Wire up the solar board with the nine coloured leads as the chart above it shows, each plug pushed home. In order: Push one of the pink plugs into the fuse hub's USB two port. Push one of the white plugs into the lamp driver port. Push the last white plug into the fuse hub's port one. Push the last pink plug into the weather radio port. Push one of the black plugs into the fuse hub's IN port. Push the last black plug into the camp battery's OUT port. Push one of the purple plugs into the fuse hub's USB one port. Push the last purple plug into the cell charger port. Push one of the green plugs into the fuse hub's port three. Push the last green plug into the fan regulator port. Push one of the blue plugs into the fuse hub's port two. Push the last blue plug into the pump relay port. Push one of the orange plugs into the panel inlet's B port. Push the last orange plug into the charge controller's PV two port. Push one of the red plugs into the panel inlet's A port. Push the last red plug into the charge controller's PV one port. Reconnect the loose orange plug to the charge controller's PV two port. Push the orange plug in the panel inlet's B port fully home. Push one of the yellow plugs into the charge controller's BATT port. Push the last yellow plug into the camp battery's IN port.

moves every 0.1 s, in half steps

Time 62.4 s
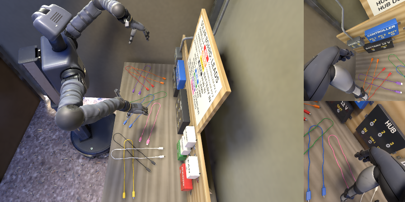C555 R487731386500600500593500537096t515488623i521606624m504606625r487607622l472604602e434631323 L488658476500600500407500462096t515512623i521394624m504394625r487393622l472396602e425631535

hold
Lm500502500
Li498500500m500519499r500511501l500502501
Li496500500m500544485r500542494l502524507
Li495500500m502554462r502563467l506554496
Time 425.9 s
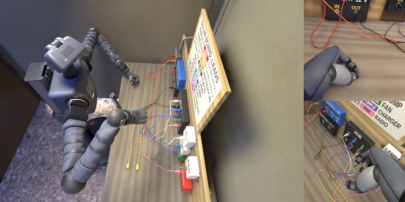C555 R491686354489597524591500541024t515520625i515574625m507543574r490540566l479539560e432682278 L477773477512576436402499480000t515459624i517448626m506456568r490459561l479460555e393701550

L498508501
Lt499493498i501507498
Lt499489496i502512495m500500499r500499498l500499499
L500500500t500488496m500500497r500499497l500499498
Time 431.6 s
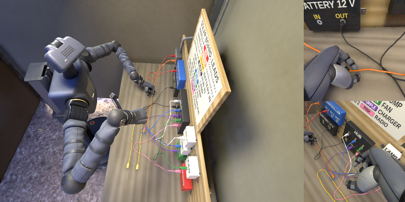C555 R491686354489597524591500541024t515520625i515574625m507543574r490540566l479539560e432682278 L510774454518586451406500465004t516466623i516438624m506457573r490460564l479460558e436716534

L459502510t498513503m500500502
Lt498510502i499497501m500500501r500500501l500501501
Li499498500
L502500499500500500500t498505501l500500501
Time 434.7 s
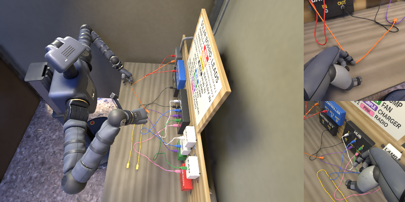C555 R491687354489597524591500541024t515520625i515574625m507543574r490540566l479539560e432682278 L461773483500587451400501502019t514473625i514422627m506457574r490460566l479461560e379694549

L485510495499500506500i505536490
L485510495i505536489
Li505535488
Li499492503
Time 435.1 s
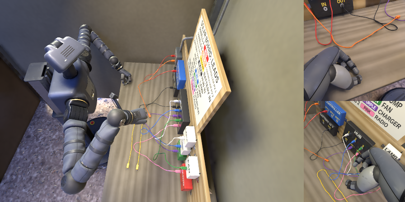C555 R491686354489597524591500541024t515520625i515574625m507543574r490540566l479539560e432682278 L459773482499587450400500502000t516470624i519458616m506457574r490460566l479461560e379694549

L516500499t498512500i496471508
L538496499t498514500i496471507
L549484499t498512500i498482503
L548472500t500503500
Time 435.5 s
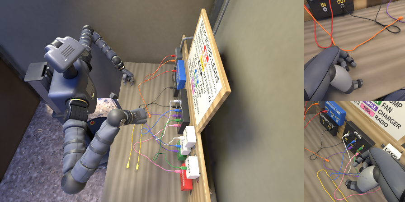C555 R491686354489597524591500541024t515520625i515574625m507543574r490540566l479539560e432682278 L465772482498587450400499502025t514483624i515428625m506457574r490460566l479461560e383696550

L531472499t501498500
L512486500
hold
Lt500499500
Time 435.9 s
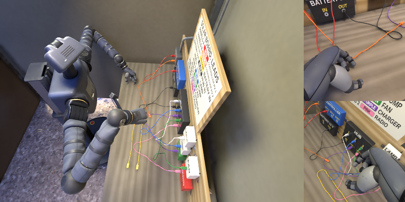C555 R491686354489597524591500541024t515520625i515574625m507543574r490540566l479539560e432682278 L469769482498587450400499502024t515481624i515426625m506457574r490460566l479461560e385696550

hold
hold
L502472499
L506444494
L519428471500496500500
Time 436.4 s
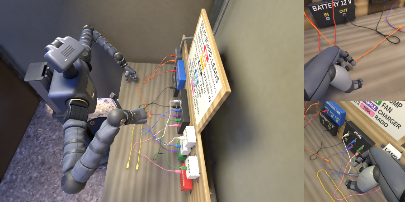C555 R491686354489597524591500541024t515520625i515574625m507543574r490540566l479539560e432682278 L470761481498587450400499501024t515480624i515426625m506457574r490460566l479461560e384695550

L533426445500494500500
L552436418500492500500e595514500
L563452402500490500500e632514493
L569466393499488498500e651518478
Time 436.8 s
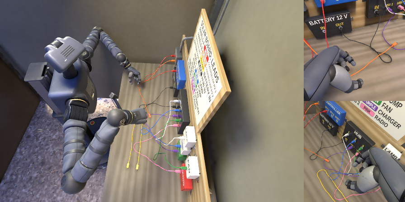C555 R491686354489597524591500541024t515520625i515574625m507543574r490540566l479539560e432682278 L479749466501587450400499496024t515480624i515426625m506457574r490460566l479461560e402697550

L568478391499488498500
L568492389497488499500
L568506389497488499500
L567518390499486498500
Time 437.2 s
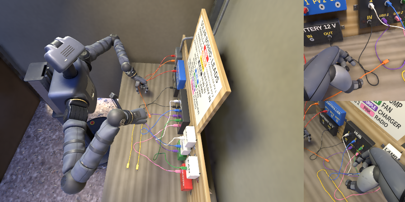C555 R491686354489597524591500541024t515520625i515574625m507543574r490540566l479539560e432682278 L496748439506586449401499486024t515480624i515426625m506457574r490460566l479461560e434704538

L564532394500486500500e614538404
L553548406500486500500
L541560423499486498500
L524562449499486498500
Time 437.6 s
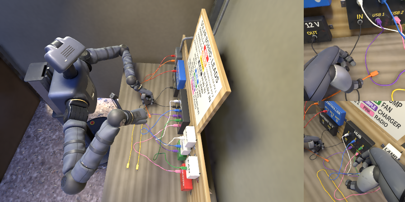C555 R491686354489597524591500541024t515520625i515574625m507543574r490540566l479539560e432682278 L507756422511586450403499477024t515480624i515426625m506457574r490460566l479461560e454713518

L512552471500490500500
L501530487502494499500
L499512498
hold
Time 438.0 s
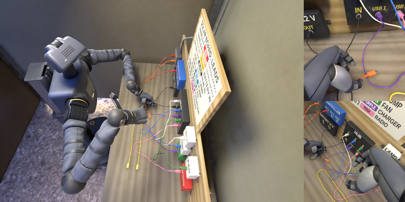C555 R491686354489597524591500541024t515520625i515574625m507543574r490540566l479539560e432682278 L508763418514586451404500472024t515480624i515426625m506457574r490460566l479461560e456718513

hold
L504512481498498501500t500496500i500504500
L507524460498496501500t500495500i500505500
L509532449500494500500i500505500
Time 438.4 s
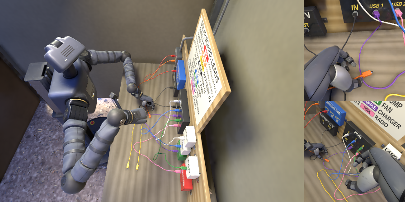C555 R491686354489597524591500541024t515520625i515574625m507543574r490540566l479539560e432682278 L509767412514586450404499470018t515477624i515430625m506457574r490460566l479461560e458721509

L509534451500494500500t500496500i500505500
L507534467t500501500i500501500
L502530484t500496499i500505499m500500499r500500499l500500499
L499518496t500498500i500502500m500499500r500500501l501500500
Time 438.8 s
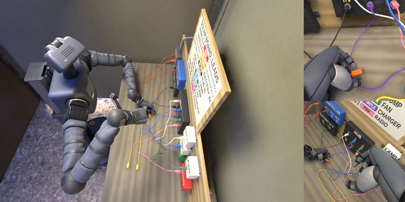C555 R491686354489597524591500541024t515520625i515574625m507543574r490540566l479539560e432682278 L511773406515586451405499468014t515474624i515434625m506457574r490460565l479461559e460726501

Lt500497500i500503500r499500500
Lt500494499i501507499m500500498r500499498l500500498
Lt500490498i501511497m500500497r500500497l500500497
L500504500t500489497i501512496m500500497r500500497
